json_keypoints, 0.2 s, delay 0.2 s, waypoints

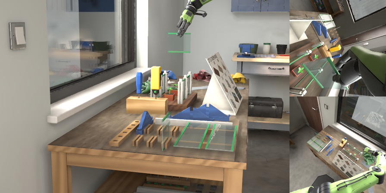R 360 -713 365, 37 -32 -87, 67 74 1, 0, tips 15 38 124, 24 54 125, 7 53 125, -10 39 61. Base. Camera 1804 981 451, -57 -80 -19, -81 58 0
{"arm": {"points": [315.5, -674.3, 469.4, 353.1, -720.4, 364.7, 366.5, -705.6, 364.9], "thumb": [15.3, 38.1, 124.0], "index": [23.6, 53.5, 125.1], "middle": [6.6, 52.7, 125.3], "ring": [-10.2, 38.6, 61.2]}, "base": [0.0, 0.0, 0.000]}

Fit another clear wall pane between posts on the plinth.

{"arm": {"points": [314.8, -684.7, 471.1, 350.3, -733.1, 366.7, 365.2, -718.7, 367.2], "thumb": [15.9, 47.4, 120.8], "index": [22.2, 49.8, 123.8], "middle": [6.3, 48.5, 123.1], "ring": [-10.3, 39.3, 60.5]}, "base": [-0.6, 0.0, -0.001]}
